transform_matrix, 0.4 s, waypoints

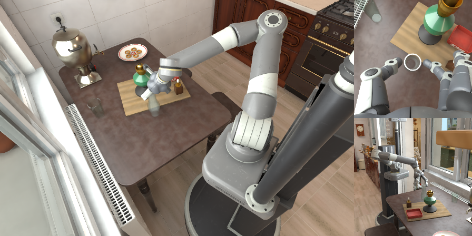R 584 -50 922, 56 -5 -83, -7 -100 2, 53, tips 0 -39 176, 30 106 171, 0 37 178, -30 105 171. Base. Camera 1 469 1656, 40 -48 -78, -81 -59 -5
matrix: 0.827 -0.068 0.558 0.584 -0.046 -0.997 -0.054 -0.050 0.560 0.019 -0.828 0.922; gripper: 0.053; thumb: 0.000 -0.039 0.176; index: 0.030 0.106 0.171; middle: 0.000 0.037 0.178; ring: -0.030 0.105 0.171
base: 0.000 0.000 0.000

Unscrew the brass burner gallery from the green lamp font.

matrix: 0.856 -0.179 0.485 0.602 -0.173 -0.983 -0.058 -0.062 0.488 -0.034 -0.872 0.979; gripper: 0.085; thumb: 0.000 -0.056 0.176; index: 0.030 0.124 0.158; middle: 0.000 0.053 0.178; ring: -0.030 0.124 0.158
